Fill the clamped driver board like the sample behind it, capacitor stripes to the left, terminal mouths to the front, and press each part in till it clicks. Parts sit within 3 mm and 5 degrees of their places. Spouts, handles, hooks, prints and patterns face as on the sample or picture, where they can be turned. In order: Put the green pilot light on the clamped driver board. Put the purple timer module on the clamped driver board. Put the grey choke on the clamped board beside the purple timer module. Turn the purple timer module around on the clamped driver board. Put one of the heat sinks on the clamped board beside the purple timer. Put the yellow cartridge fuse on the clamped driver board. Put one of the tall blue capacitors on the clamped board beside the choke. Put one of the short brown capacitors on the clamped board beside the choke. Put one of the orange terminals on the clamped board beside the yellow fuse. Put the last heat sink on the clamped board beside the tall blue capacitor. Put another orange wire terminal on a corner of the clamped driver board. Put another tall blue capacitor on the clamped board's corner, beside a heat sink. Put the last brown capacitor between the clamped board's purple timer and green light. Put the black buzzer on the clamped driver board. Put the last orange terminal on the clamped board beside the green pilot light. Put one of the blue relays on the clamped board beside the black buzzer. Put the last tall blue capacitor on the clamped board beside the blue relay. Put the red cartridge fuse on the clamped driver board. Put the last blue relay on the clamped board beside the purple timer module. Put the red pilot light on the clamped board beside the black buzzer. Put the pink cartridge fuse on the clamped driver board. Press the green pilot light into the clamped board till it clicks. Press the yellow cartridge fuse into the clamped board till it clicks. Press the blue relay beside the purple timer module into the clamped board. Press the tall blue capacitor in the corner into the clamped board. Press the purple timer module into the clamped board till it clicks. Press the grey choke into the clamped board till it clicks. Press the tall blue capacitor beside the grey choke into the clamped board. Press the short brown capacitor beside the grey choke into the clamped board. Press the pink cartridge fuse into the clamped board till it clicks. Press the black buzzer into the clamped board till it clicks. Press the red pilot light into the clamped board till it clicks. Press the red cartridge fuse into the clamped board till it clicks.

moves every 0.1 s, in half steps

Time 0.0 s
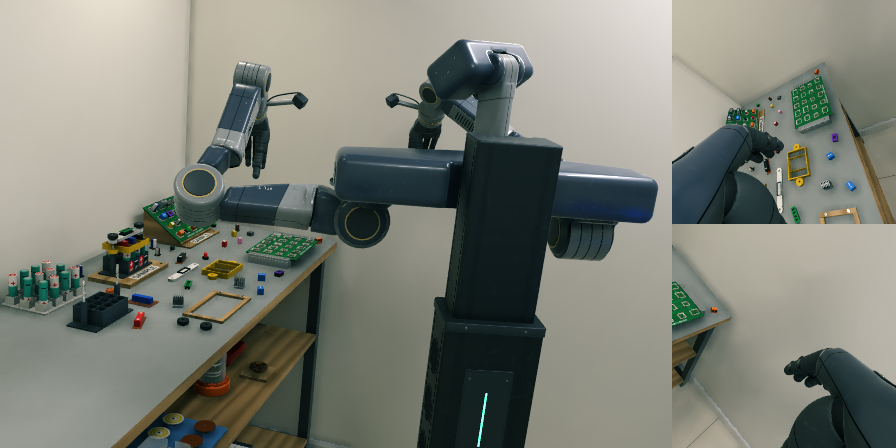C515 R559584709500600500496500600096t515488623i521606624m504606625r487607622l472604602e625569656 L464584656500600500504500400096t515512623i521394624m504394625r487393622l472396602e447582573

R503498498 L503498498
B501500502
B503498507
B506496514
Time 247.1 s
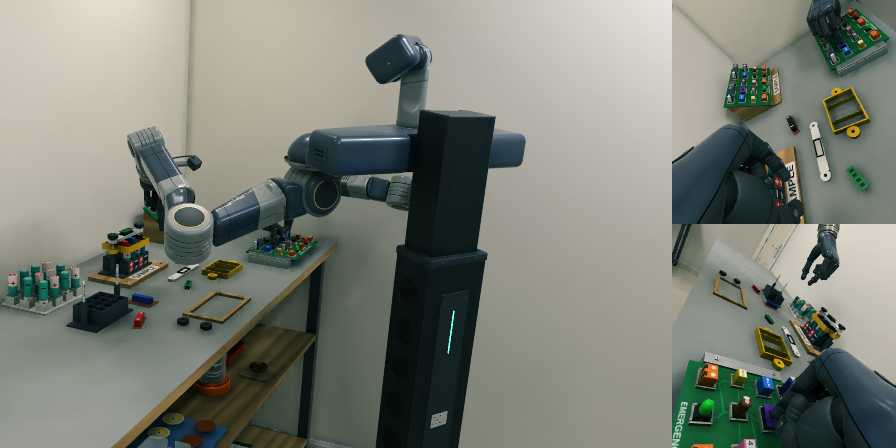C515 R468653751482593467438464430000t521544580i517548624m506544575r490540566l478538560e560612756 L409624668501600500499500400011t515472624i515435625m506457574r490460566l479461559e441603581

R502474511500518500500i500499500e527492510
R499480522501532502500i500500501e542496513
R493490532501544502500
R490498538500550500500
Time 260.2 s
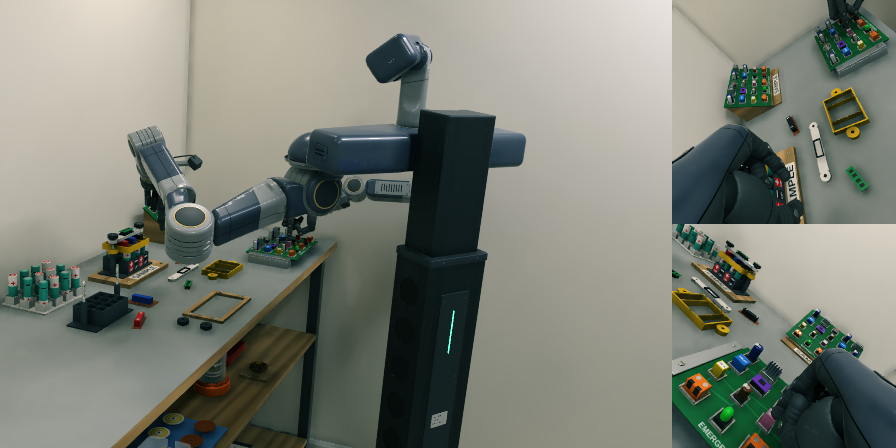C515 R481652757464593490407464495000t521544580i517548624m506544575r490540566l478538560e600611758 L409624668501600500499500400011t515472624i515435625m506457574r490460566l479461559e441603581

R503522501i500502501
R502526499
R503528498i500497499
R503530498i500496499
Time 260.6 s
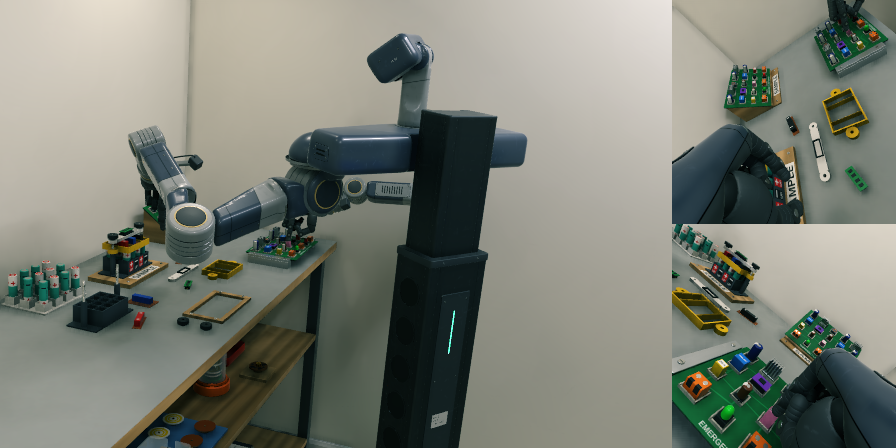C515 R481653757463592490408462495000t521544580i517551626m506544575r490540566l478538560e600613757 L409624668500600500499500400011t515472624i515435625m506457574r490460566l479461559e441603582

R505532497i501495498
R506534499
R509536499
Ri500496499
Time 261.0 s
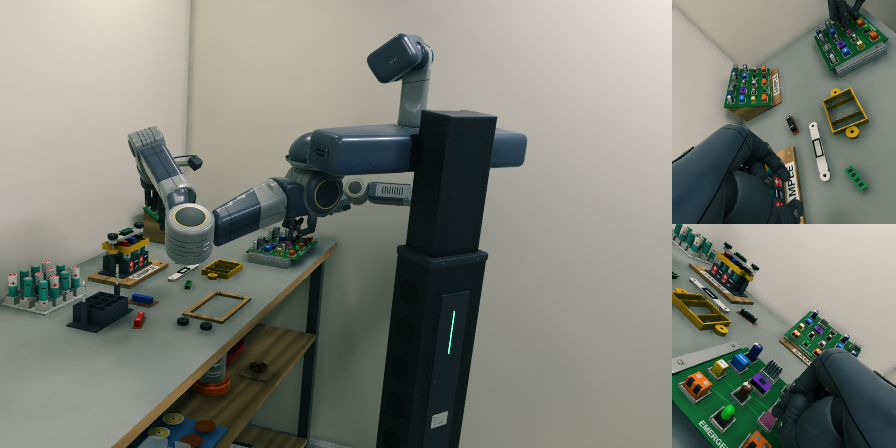C515 R481653757462592490408462495000t521544580i517549625m506544575r490540566l478538560e600614756 L409624668500600500499500400011t515472624i515435625m506457574r490460566l479461559e441603582

R509536499
Ri501495498
R506536499
Ri501493498
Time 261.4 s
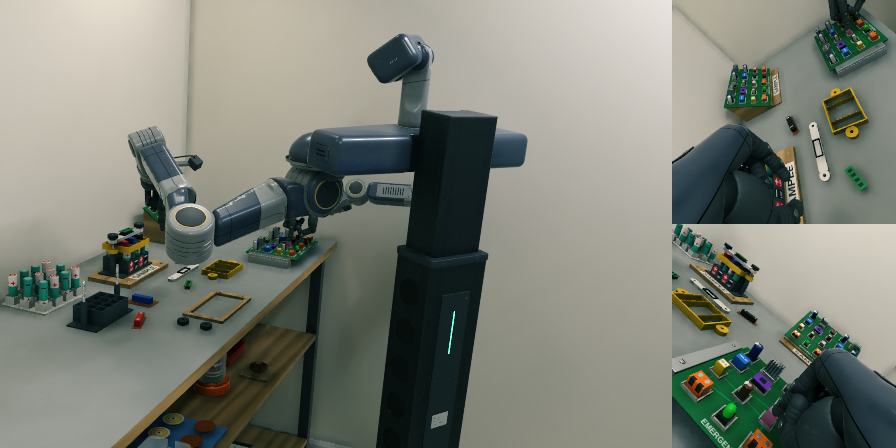C515 R481653757462592490408461495000t521544580i517550625m506544575r490540566l478538560e601614756 L409624668500600500499500400011t515472624i515435625m506457574r490460566l479461559e441603582

Ri501493498
R504540500
R502544499
R500546500
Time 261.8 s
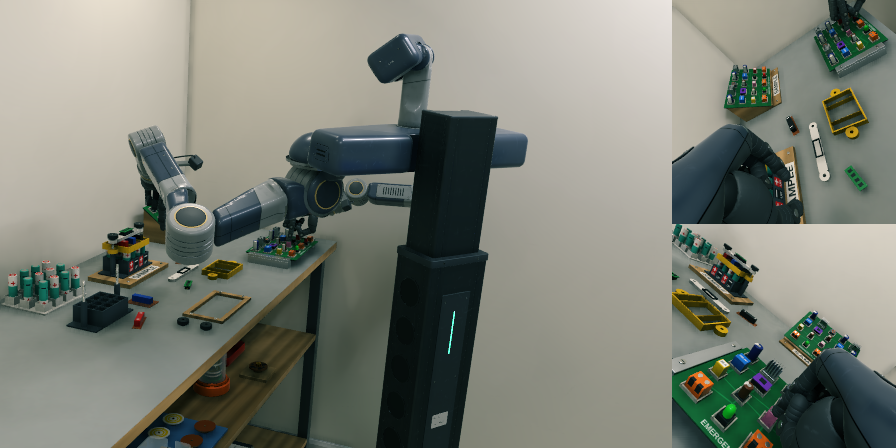C515 R481653757461592490408461495000t521544580i517550625m506544575r490540566l478538560e601615756 L410623667500600500499500400011t515472624i515435625m506457574r490460566l479461559e441603582

R499550498i501492497
R499552498i501492497
R499554498i501492497
R502554499i501492497
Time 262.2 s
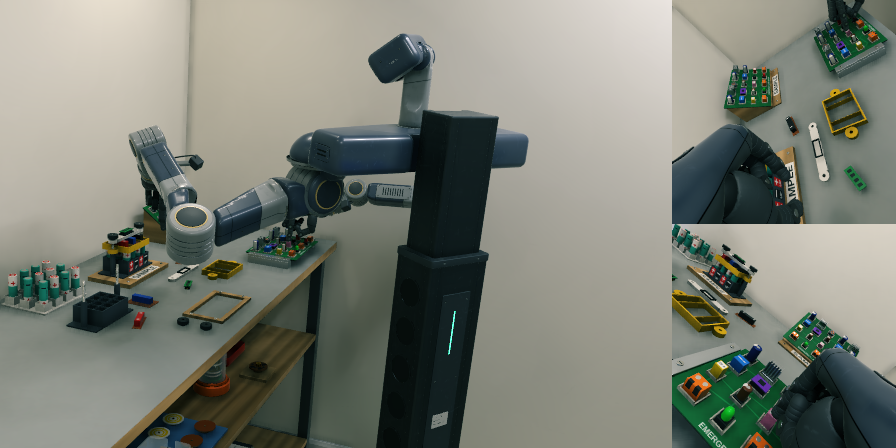C515 R480653757461591490408460496000t521544580i517549625m506544575r490540566l478538560e600615756 L410623667500600500499500400011t515472624i515435625m506457574r490460566l479461559e441603582

R504554500
R507554500i501492497e497506499
R509554499e497506499
R509554499e496508498
R507554500e496508498
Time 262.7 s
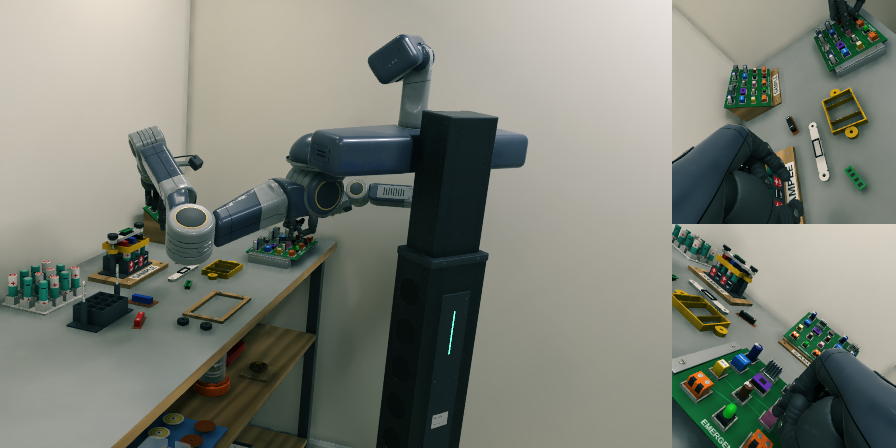C515 R481653757461591490408460495000t521544580i517551625m506544575r490540566l478538560e601615756 L410623667500600500499500400011t515472624i515435625m506457574r490460566l479461559e441603582

hold
Ri502489496
hold
Ri502488495
R504548500i502486495
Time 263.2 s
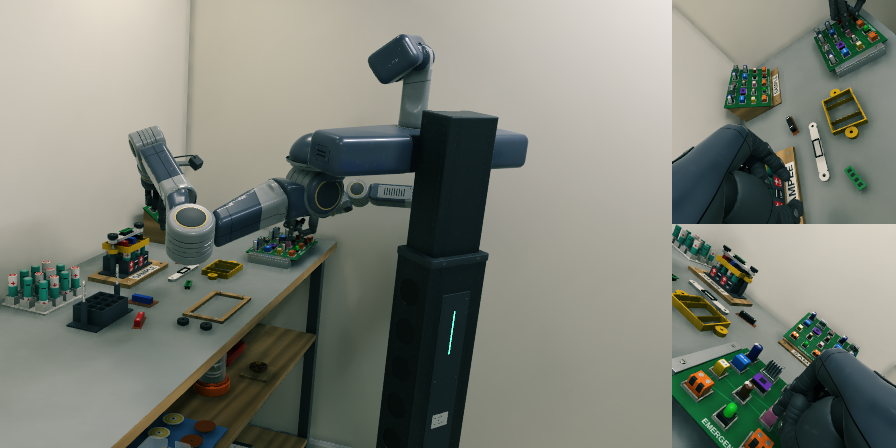C515 R481653757460591490409460495000t521544580i516552626m506544575r490540566l478538560e601615756 L410623667500600500499500400011t515472624i515435625m506457574r490460566l479461559e441603582

R500522500
R496494500
R499488505i503485494
R510492513i502490495
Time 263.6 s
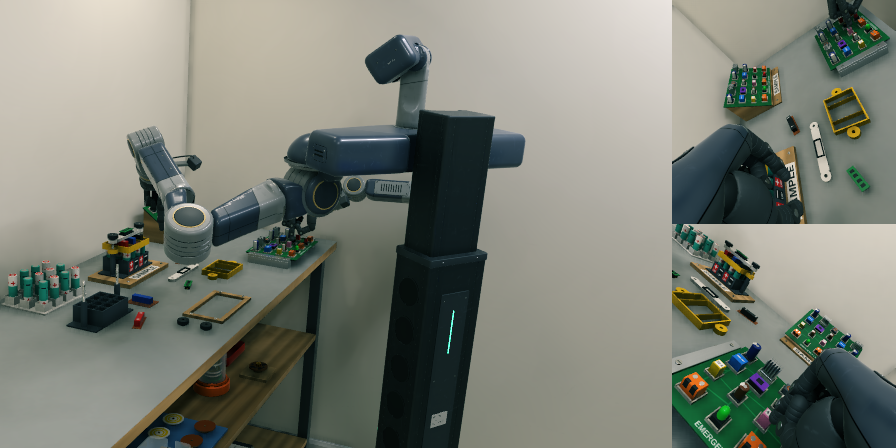C515 R481652758465593489407464495000t521544580i519540621m506544575r490540566l478538560e600612758 L409624669501600500499500400011t515472624i515435625m506457574r490460566l479461559e441603582

R522494529i499500500e510500497
R527496542i499505502e510506494
R521498536i499507503e506510494
R512502521500498500500e502508496
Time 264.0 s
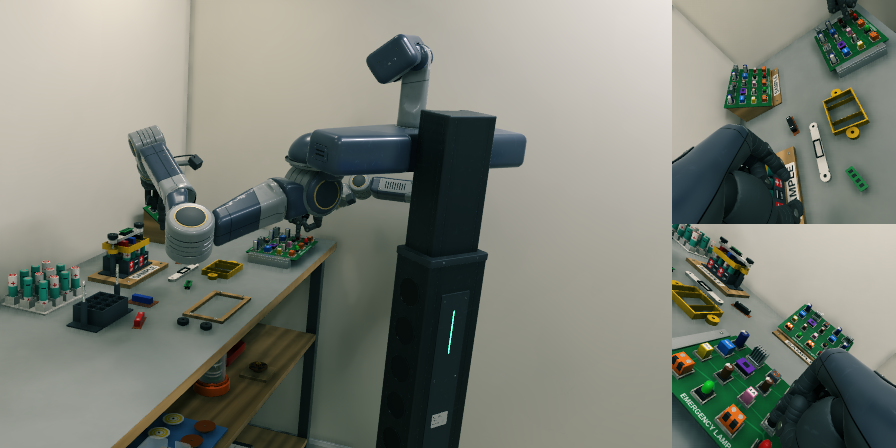C515 R485651765465593489407464494000t521544580i518545623m506544575r490540566l478538560e602613756 L409624668500600500499500400011t515472624i515435625m506457574r490460566l479461559e441603581

R506500510
hold
Ri499502501
hold
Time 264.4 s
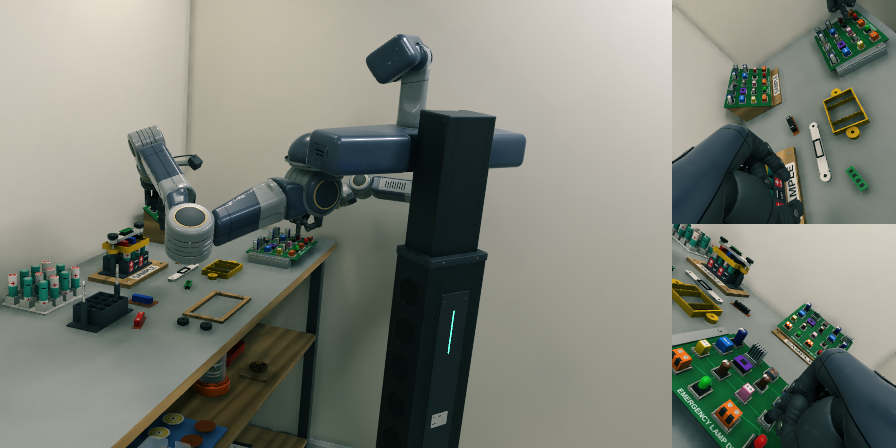C515 R485651766465593489407464494000t521544580i517546624m506544575r490540566l478538560e602613756 L409624668500600500499500400011t515472624i515435625m506457574r490460566l479461559e441603581

Ri499502501
hold
R502502499
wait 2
R502500499
hold
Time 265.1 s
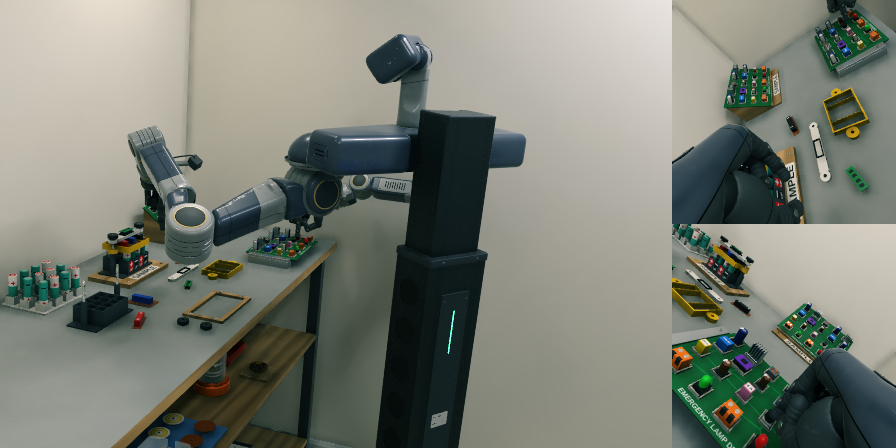C515 R485651766465593489407464494000t521544580i517547624m506544575r490540566l478538560e602613756 L409624668501600500499500400011t515472624i515435625m506457574r490460566l479461559e441603581

hold
R497502499
R493504500
R494506501
R498508501
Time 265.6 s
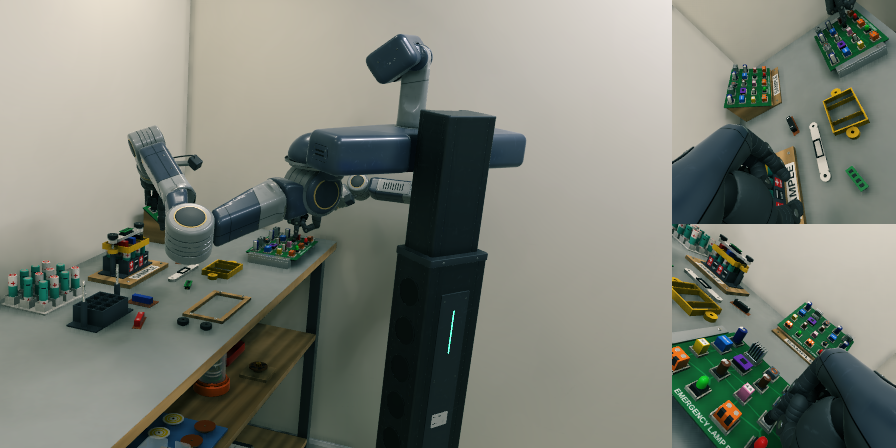C515 R484652766465593490407464494000t521544580i517547624m506544575r490540566l478538560e601614757 L409624668501600500499500400011t515472624i515435625m506457574r490460566l479461559e441603581

R502510499
R503514498
R503518498500502500500
R503524498i500502501
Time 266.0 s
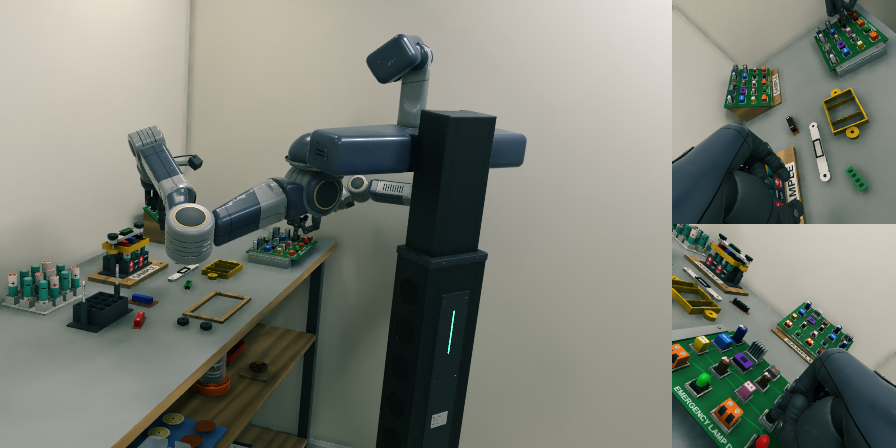C515 R484653766464593490407463494000t521544580i517547624m506544575r490540566l478538560e601615756 L409624668500600500499500400011t515472624i515435625m506457574r490460566l479461559e441603581

R503528498
R503532498
R503534498
R503536498i500499500
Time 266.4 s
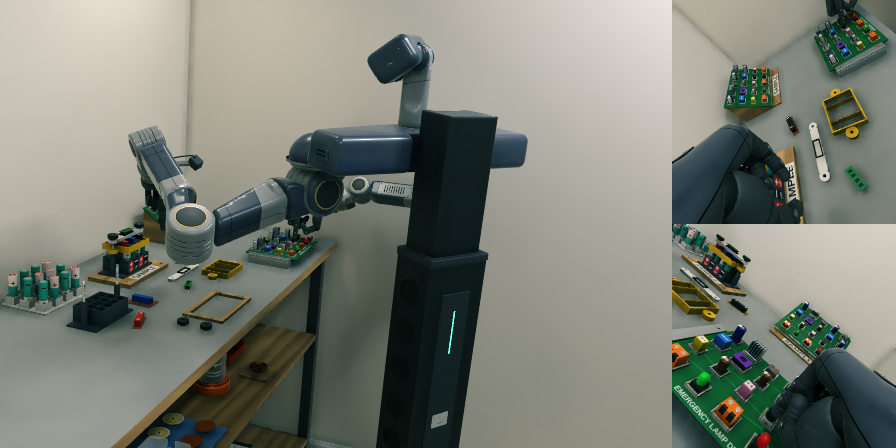C515 R484653766462592490408462495000t521544580i517550625m506544575r490540566l478538560e601617755 L410624668500600500499500400011t515472624i515435625m506457574r490460566l479461559e441603582

R505536497
R505536497i500498499
hold
R503534498i500499500
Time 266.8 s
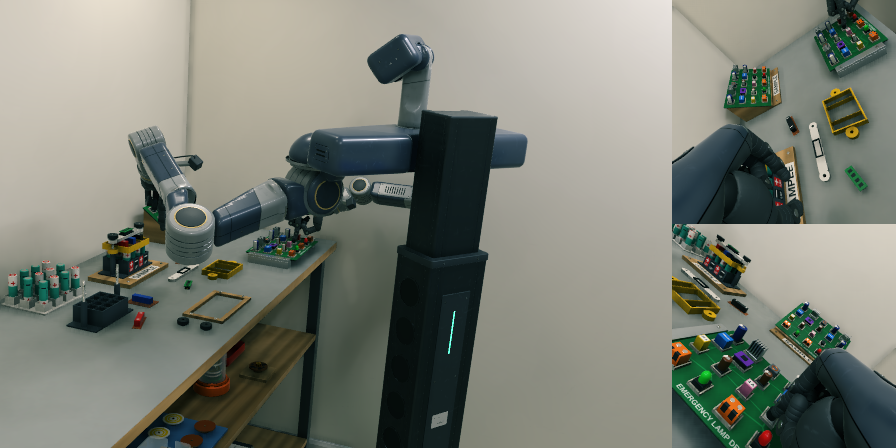C515 R484654766462592490408461495000t521544580i517550625m506544575r490540566l478538560e602617755 L409624668500600500499500400011t515472624i515435625m506457574r490460566l479461559e441603582

Ri500499500
hold
R502532499i500496499
R497512499e492488507
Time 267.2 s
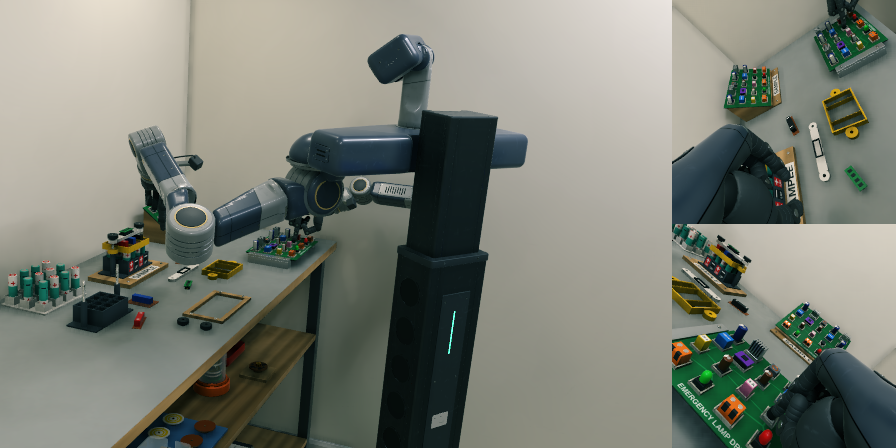C515 R485654766462592490408461495000t521544580i517551626m506544575r490540566l478538560e602617755 L410624668500600500499500400011t515472624i515435625m506457574r490460566l479461559e441603582

R495492499i501494498e494474513
R501482497i501494498
R516476495
R539480491i500501500
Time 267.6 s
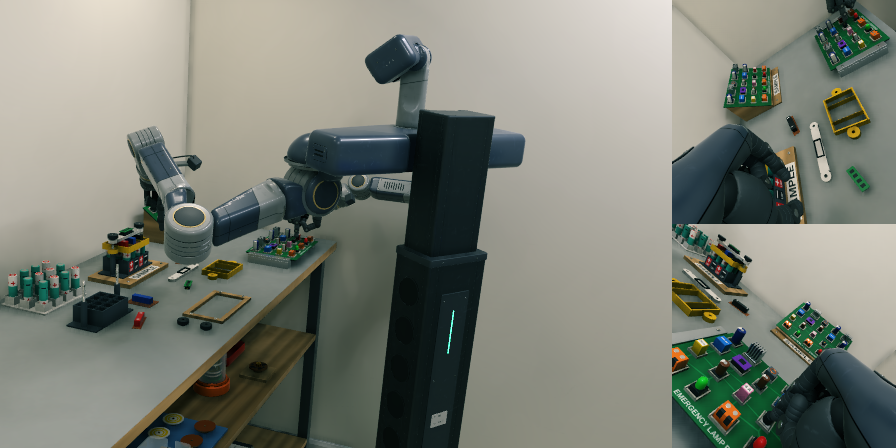C515 R485651766465593490407464494000t521544580i518545624m506544575r490540566l478538560e602613756 L409624668501600500499500400011t515472624i515435625m506457574r490460566l479461559e441603581

R553492492500498500500i500502501
R545498494
R527500498
R512500497i500501500
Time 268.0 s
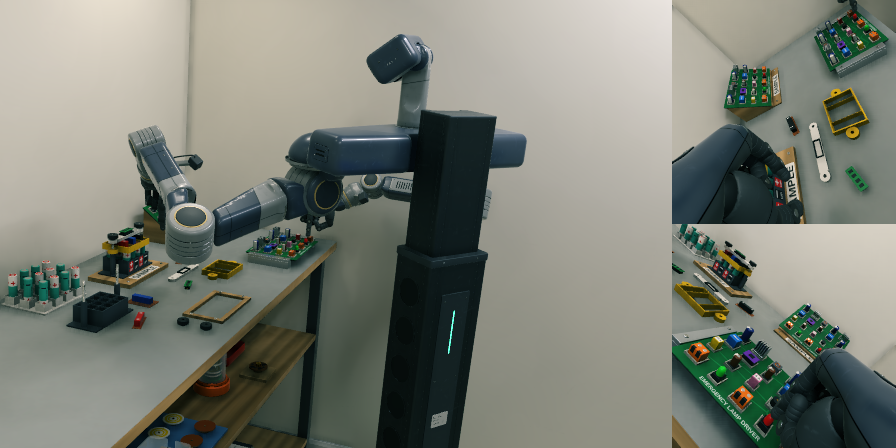C515 R494650765465593490407464494000t521544580i518547624m506544575r490540566l478538560e610614753 L409624668500600500499500400011t515472624i515435625m506457574r490460566l479461559e441603581

hold
R502500499
hold
hold
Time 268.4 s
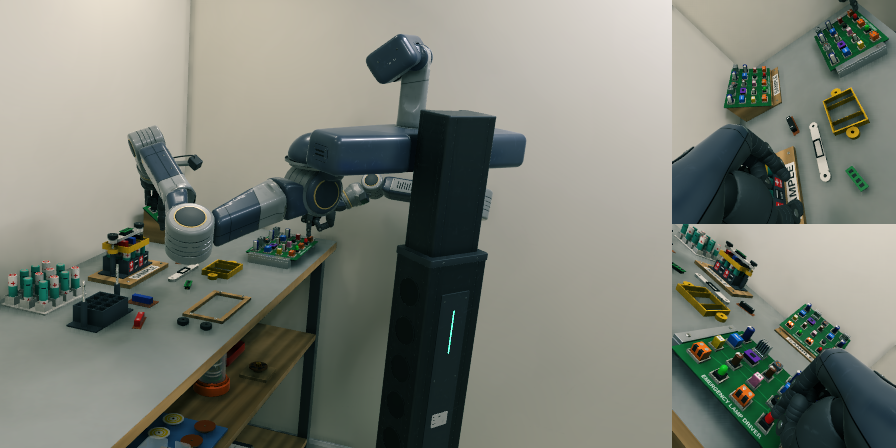C515 R494650765465593489407464494000t521544580i518548624m506544575r490540566l478538560e610614753 L409624668500600500499500400011t515472624i515435625m506457574r490460566l479461559e441603581

R497504499
R494508501500502500500
R496510500e495498503
R499508498
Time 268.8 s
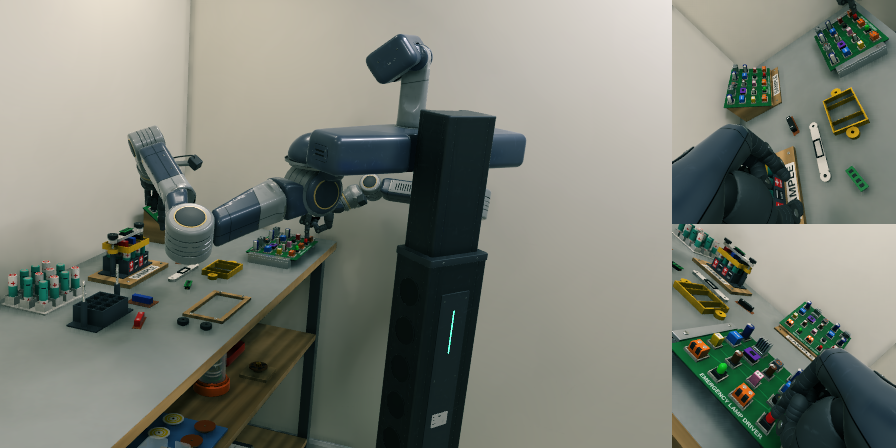C515 R493651765465593490407464495000t521544580i518548624m506544575r490540566l478538560e609614754 L409624668501600500499500400011t515472624i515435625m506457574r490460566l479461559e441603581

R502510499i499503501
R503518498
R503524498
R502528499
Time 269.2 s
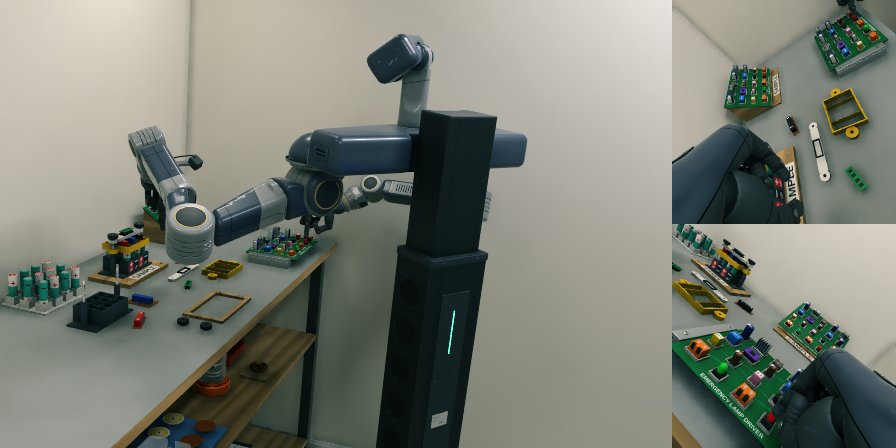C515 R493652765463592490407463495000t521544580i517550625m506544575r490540566l478538560e610615753 L409624668500600500499500400011t515472624i515435625m506457574r490460566l479461559e441603581

R502532499
R502536499
R503538501
R504540500i500499500
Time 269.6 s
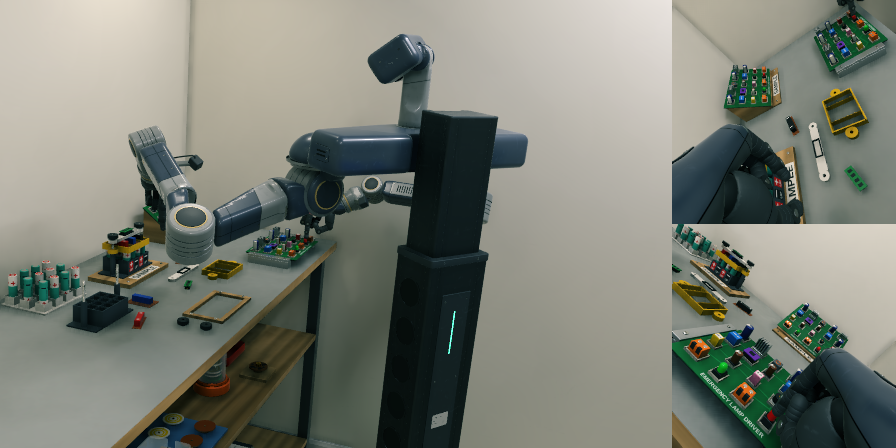C515 R493652765462592490408461495000t521544580i517552626m506544575r490540566l478538560e610617752 L410624668500600500499500400011t515472624i515435625m506457574r490460566l479461559e441603582

R504540500
R504540500i500497499
Ri501493497
Ri501492497
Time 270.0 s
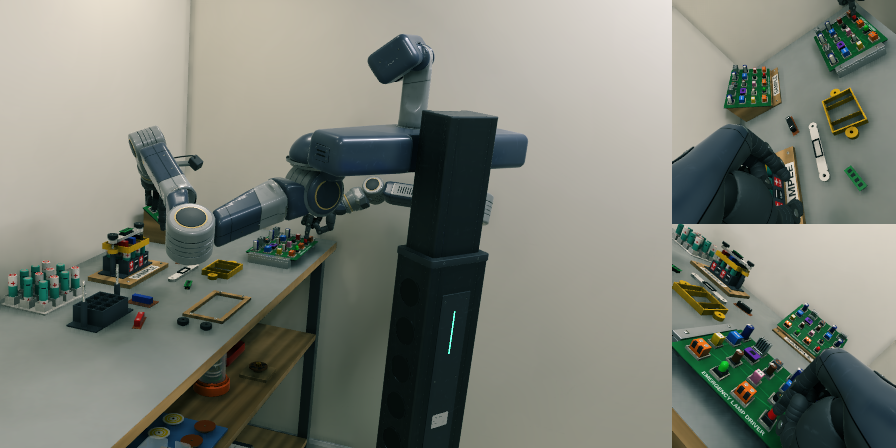C515 R494652765462592490408461495000t521544580i516553626m506544575r490540566l478538560e610617752 L410624667500600500499500400011t515472624i515435625m506457574r490460566l479461559e441603582

hold
Ri501491497
Ri502490497
R502542499
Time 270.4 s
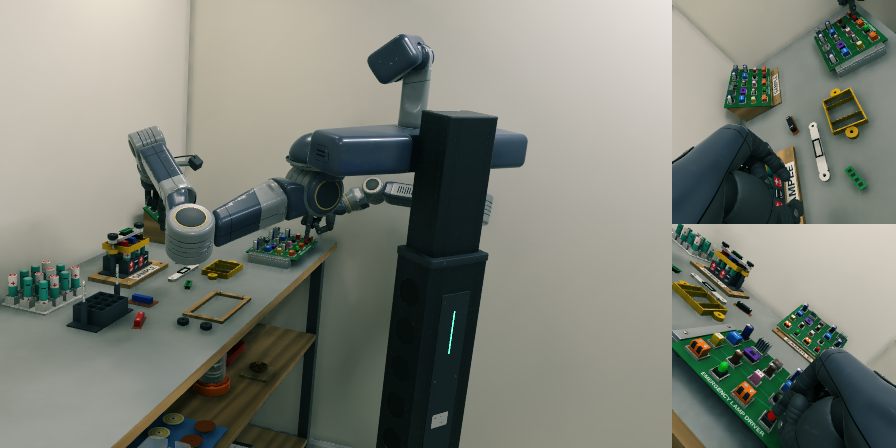C515 R494652765462592490408461495000t521544580i517552626m506544575r490540566l478538560e610617752 L409624667500600500499500400011t515472624i515435625m506457574r490460566l479461559e441603582

R500544500
R497546499i501490496
R497548499
R499552498i502490496
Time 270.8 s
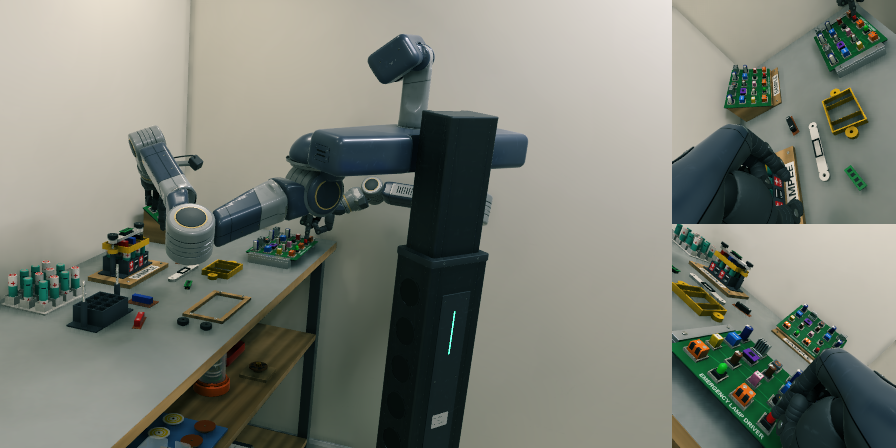C515 R493652765461592490408460495000t521544580i517548625m506544575r490540566l478538560e610618752 L410623667500600500499500400011t515472624i515435625m506457574r490460566l479461559e441603582

R499554498i502490496
Ri502489496
R503554498
R506554499i501491496
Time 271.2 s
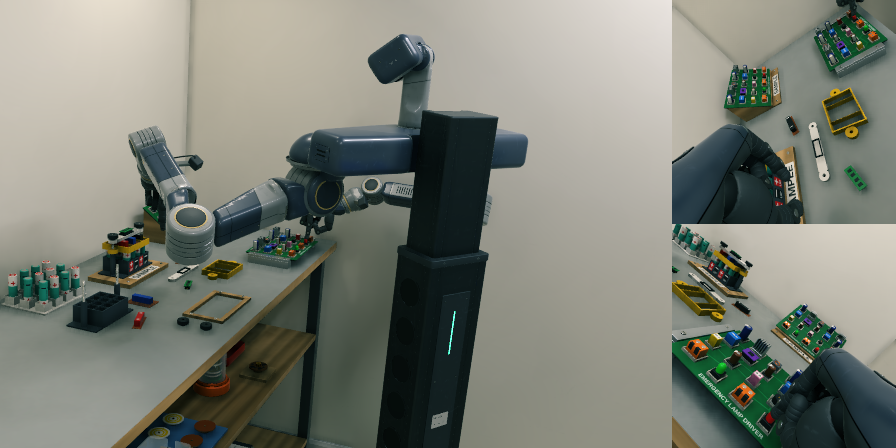C515 R493652765461591490408460496000t521544580i518548625m506544575r490540566l478538560e610618752 L410624667500600500499500400011t515472624i515435625m506457574r490460566l479461559e441603582

R508554498i501492496
R509554499
Ri502489495
R507554500
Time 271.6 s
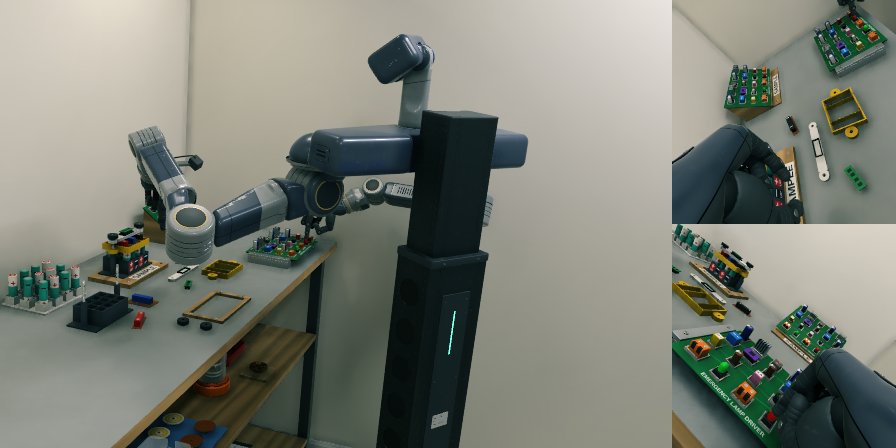C515 R494652765461591490408460495000t521544580i517551625m506544575r490540566l478538560e610618751 L410623667500600500499500400011t515472624i515435625m506457574r490460566l479461559e441603582

Ri502486494
Ri503485494
Ri503484493
Ri503483493
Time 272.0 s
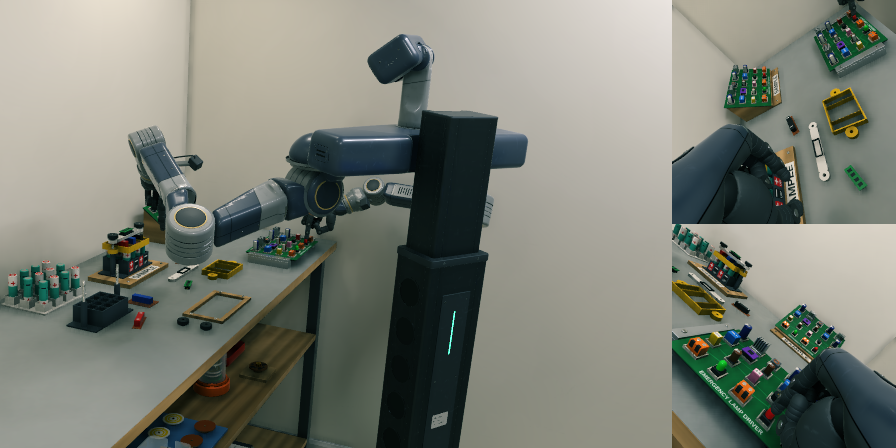C515 R494652766460591490409460496000t521544580i519552626m506544575r490540566l478538560e611619751 L409624667500600500499500400011t515472624i515435625m506457574r490460566l479461559e441603582

R500534496i501483493e491492508
R496506493e491472517
R494492501502500492500i502485494
R494490510501508497500i503485493
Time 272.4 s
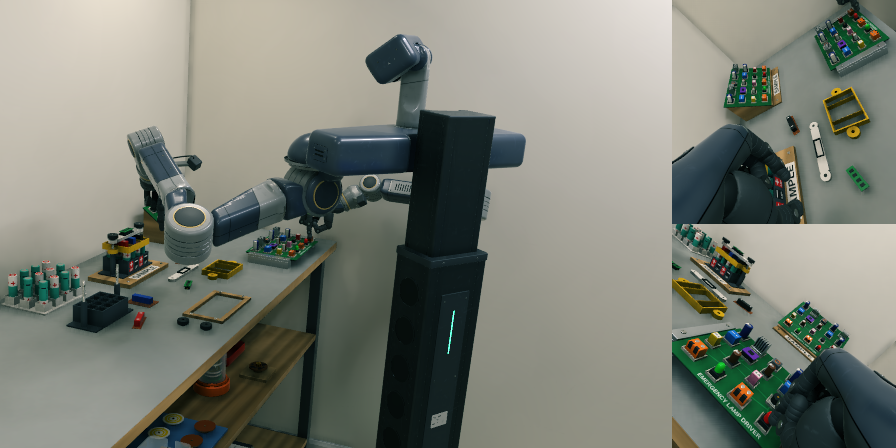C515 R492651766464593490407464496000t521544580i520538621m506544575r490540566l478538560e610615753 L409624668501600500499500400011t515472624i515435625m506457574r490460566l479461559e441603582

R491492521500520500500i500498499
R484496537501532497500i499506503
R482498541502532499500i499506503e486458520
R488500530501522502500i499504502e490464515
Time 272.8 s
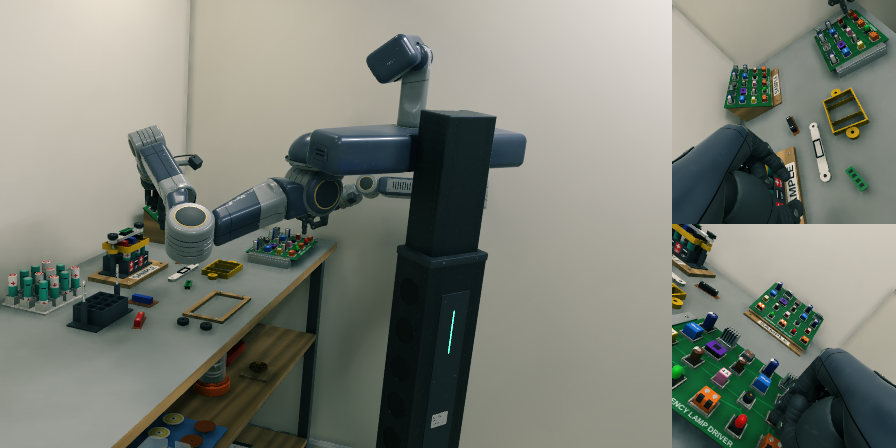C515 R489651774463593498408464515000t521544580i518543623m506544575r490540566l478538560e608608756 L409624668500600500499500400011t515472624i515435625m506457574r490460566l479461559e441603581

R495500515500512500500i499504501e493480508
R500500504500506500500i499504501
R502498499i500502501
hold
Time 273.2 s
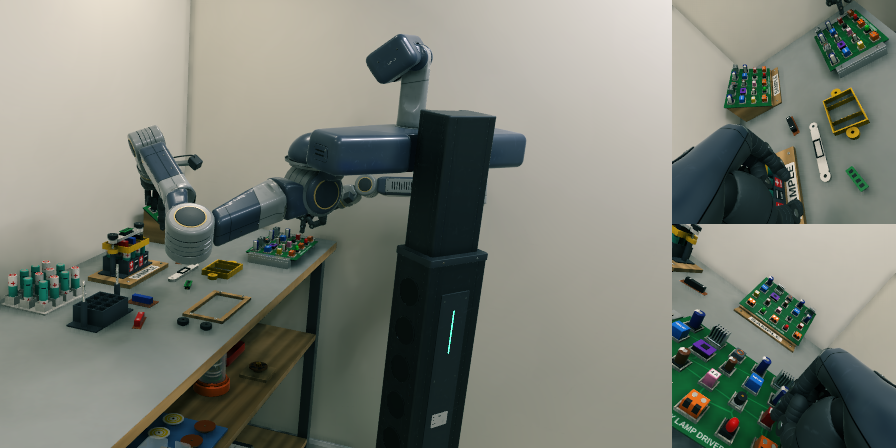C515 R488650775463593499409464518000t521544580i518546624m506544575r490540566l478538560e607605757 L409624668500600500499500400011t515472624i515435625m506457574r490460566l479461559e441603581

R502500499
R497502502
R490504503
R490506503
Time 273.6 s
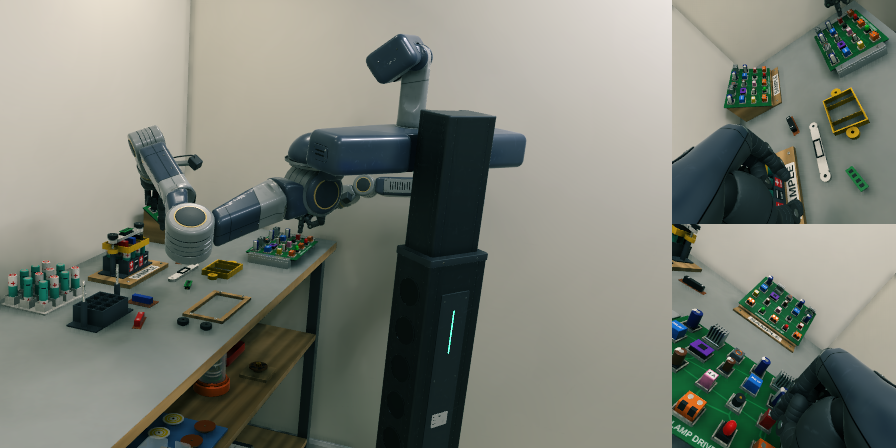C515 R487651776463593499409464518000t521544580i518547624m506544575r490540566l478538560e606606758 L409624668500600500499500400011t515472624i515435625m506457574r490460566l479461559e441603581

R496508500
R502512499
R503514498
R504518500i499501500
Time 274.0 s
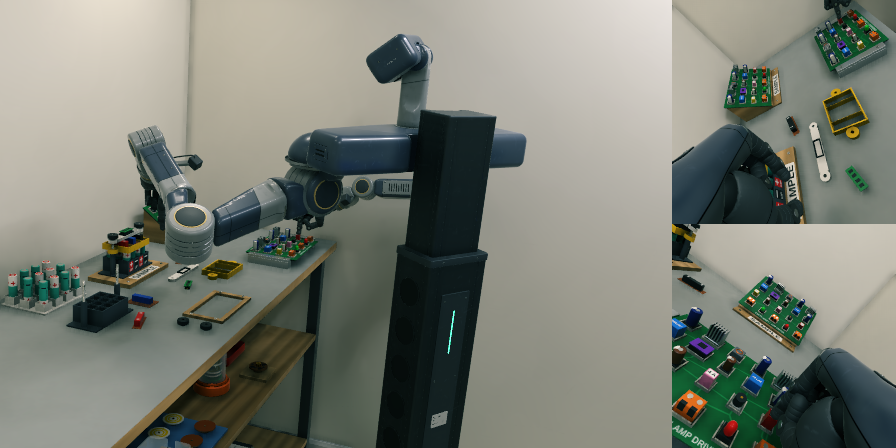C515 R486652776462593499409463518000t521544580i518547624m506544575r490540566l478538560e605607758 L409624668500600500499500400011t515472624i515435625m506457574r490460566l479461559e441603581

R502526499
R503530501i499501500
R504532500i499502501
R506534499
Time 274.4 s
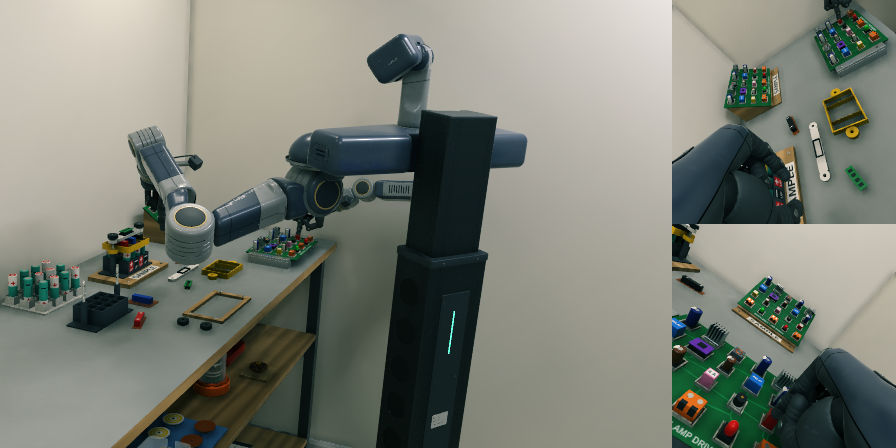C515 R486653776461592500409462519000t521544580i517548625m506544575r490540566l478538560e605609757 L409624668500600500499500400011t515472624i515435625m506457574r490460566l479461559e441603582

R506536499i499502501
R506536499
R509538499i500498499
Ri500497499
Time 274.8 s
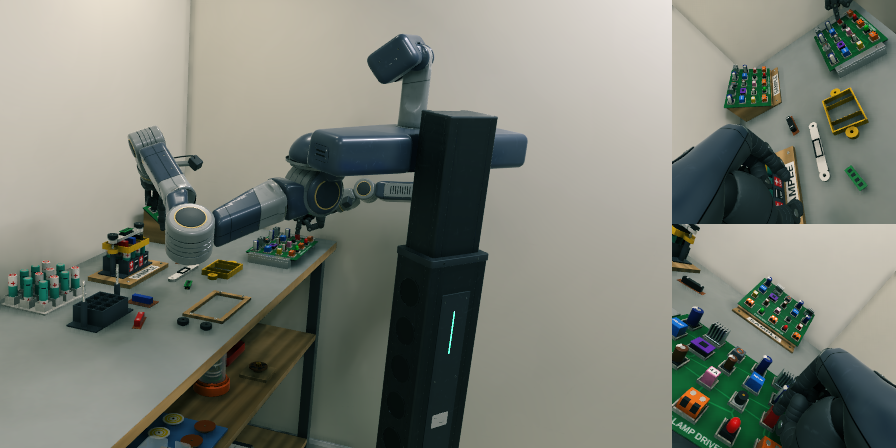C515 R487653775460592500410461518000t521544580i516554626m506544575r490540566l478538560e606610756 L409624667500600500499500400011t515472624i515435625m506457574r490460566l479461559e441603582

Ri500498499
Ri500496499
Ri501495499
Ri501493498
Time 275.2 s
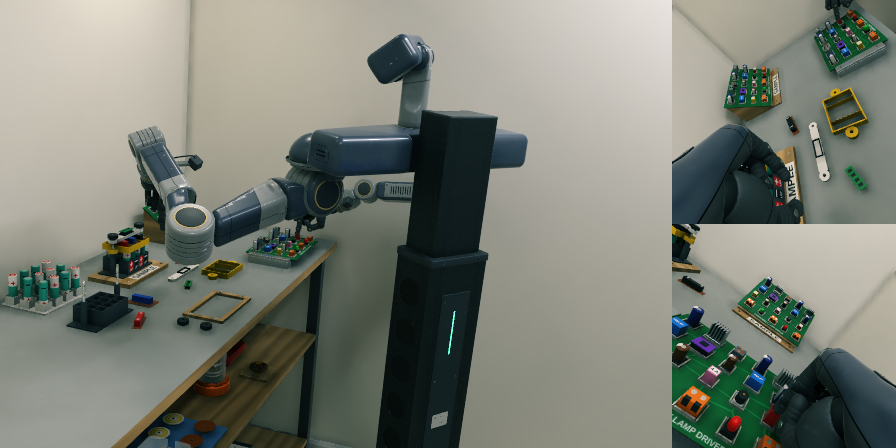C515 R487653776460592500410461518000t521544580i516554626m506544575r490540566l478538560e606610756 L409624667500600500499500400011t515472624i515435625m506457574r490460566l479461559e441603582

hold
R502540499i501493498
R500542500i501493498
R500546500i501493498
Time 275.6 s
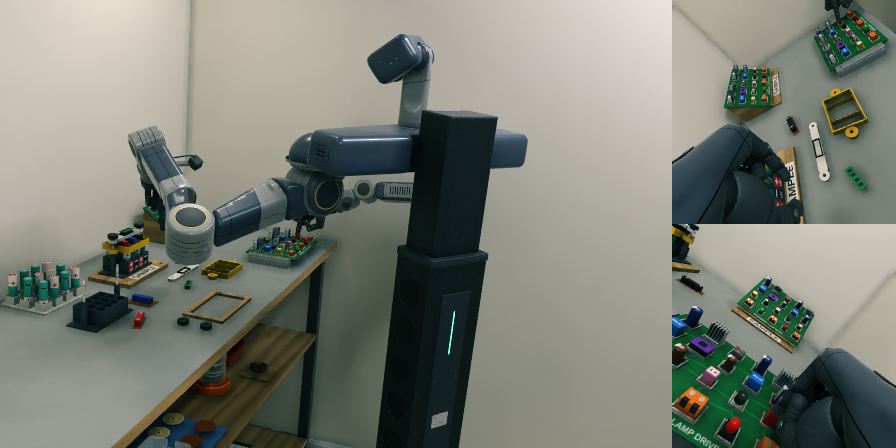C515 R486653776460592500410461519000t521544580i517550625m506544575r490540566l478538560e606610756 L409624667500600500499500400011t515472624i515435625m506457574r490460566l479461559e441603582

R500550500i502491497e488506503
R500552500i501491497e488506503
Re488512500
hold
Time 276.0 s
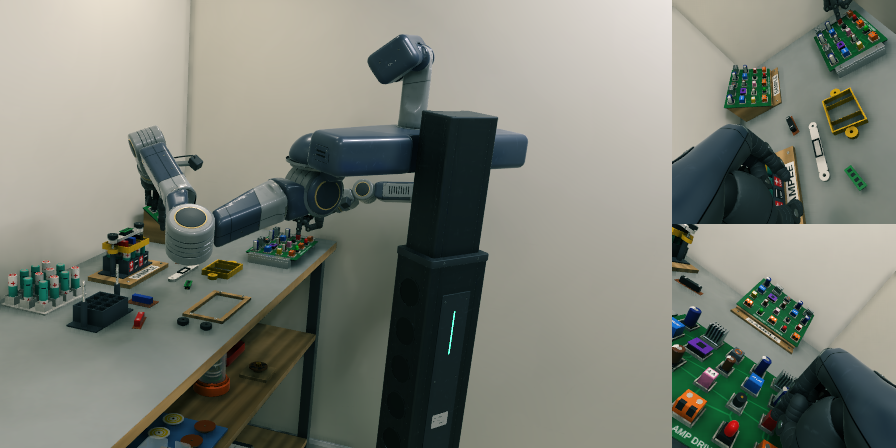C515 R486653776460592500410460519000t521544580i517546624m506544575r490540566l478538560e605609757 L410624667500600500499500400011t515472624i515435625m506457574r490460566l479461559e441603582

R508552498
R511552498i501496498
R511552498
R511552498i501495498
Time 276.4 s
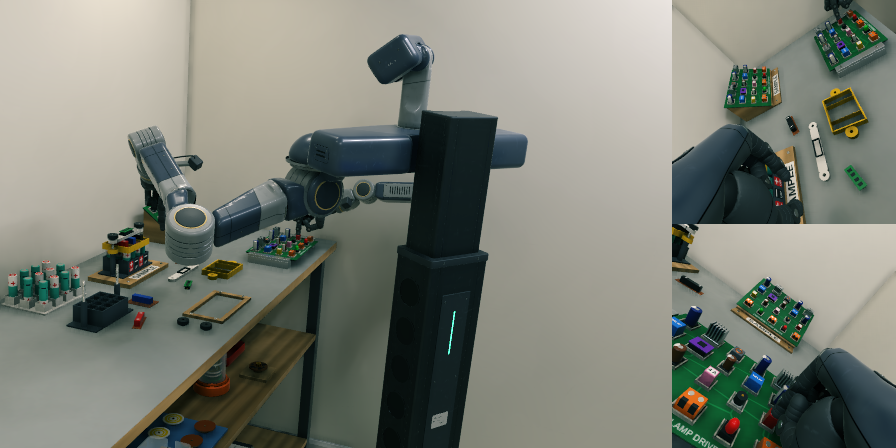C515 R486653776460591500410460519000t521544580i517549625m506544575r490540566l478538560e606610757 L409624667500600500499500400011t515472624i515435625m506457574r490460566l479461559e441603582

R510552497i500496499
R510552497i500496499
Ri501494498
Ri501491497
Ri502490496
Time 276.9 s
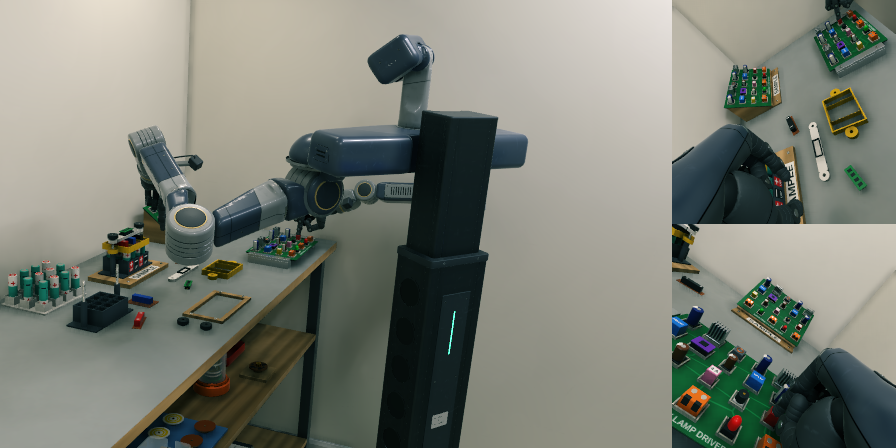C515 R487653776459591500410460519000t521544580i517551625m506544575r490540566l478538560e606610756 L409624667500600500499500400011t515472624i515435625m506457574r490460566l479461559e441603582

R504544500i502489496
R500516500
R498490501i501490496
R498480501i502489496
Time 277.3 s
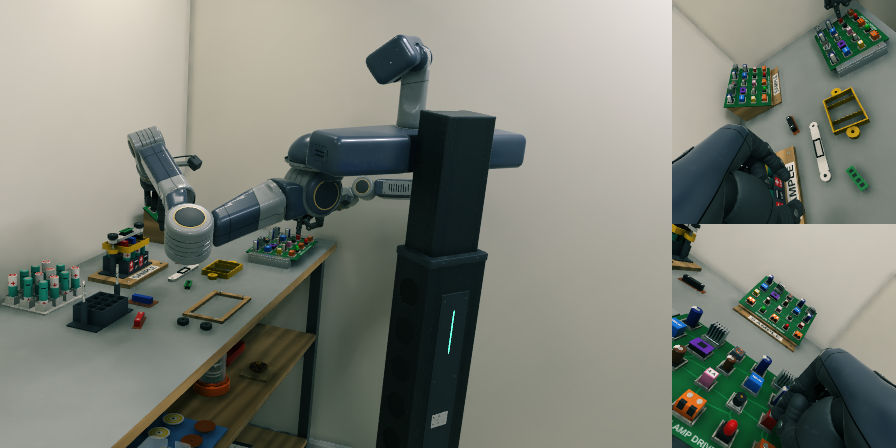C515 R486652776463593499409464518000t521544580i518544623m506544575r490540566l478538560e605608757 L409624668501600500499500400011t515472624i515435625m506457574r490460566l479461559e441603582

R508468498501500497500i502491496e502466508
R525444492501502495500i500501500
R548422491501504490500i499505502
R575410489500508484500i498507503e554414489
